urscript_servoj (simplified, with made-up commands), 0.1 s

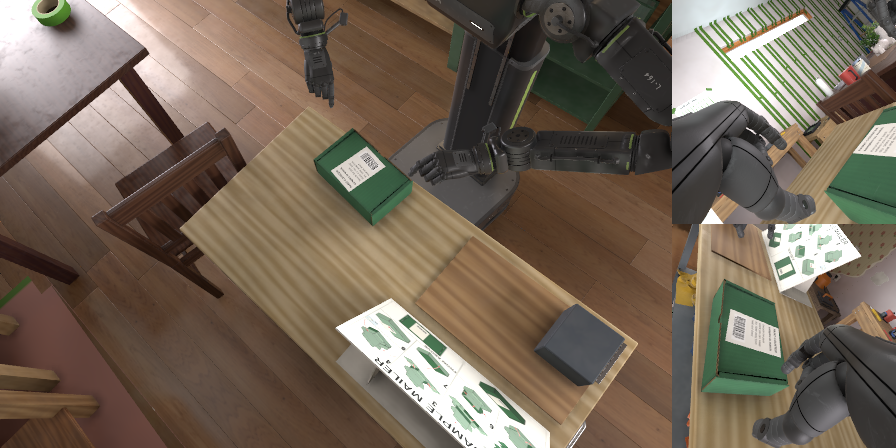R joints 40 66 -54 135 66 -54 4, 390 -140 173, 4 6 -100, 53 84 7, 33, tips 13 8 105, 13 71 105, 5 36 62, -8 34 55, -17 32 50. L joints 10 83 -57 139 122 28 -67, 387 173 168, 53 -36 -76, -63 43 -65, 33, tips 13 -8 105, 13 -71 106, 6 -36 62, -8 -34 56, -18 -33 50. Torso joints 770. Base. Camera 774 475 1071, -18 -35 -92, -75 65 -11
right: servoj([0.6932, 1.1515, -0.9361, 2.3478, 1.1530, -0.9438, 0.0778])
right: rq_move(151)
right: set_thumb([0.013, 0.008, 0.105])
right: set_index([0.013, 0.071, 0.105])
right: set_middle([0.005, 0.036, 0.062])
right: set_ring([-0.008, 0.034, 0.055])
right: set_little([-0.017, 0.032, 0.050])
left: servoj([0.1798, 1.4401, -0.9990, 2.4269, 2.1377, 0.4966, -1.1666])
left: rq_move(151)
left: set_thumb([0.013, -0.008, 0.105])
left: set_index([0.013, -0.071, 0.106])
left: set_middle([0.006, -0.036, 0.062])
left: set_ring([-0.008, -0.034, 0.056])
left: set_little([-0.018, -0.033, 0.050])
set_torso([0.770])
set_base([0.000, 0.000, 0.0000])

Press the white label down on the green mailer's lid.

halt
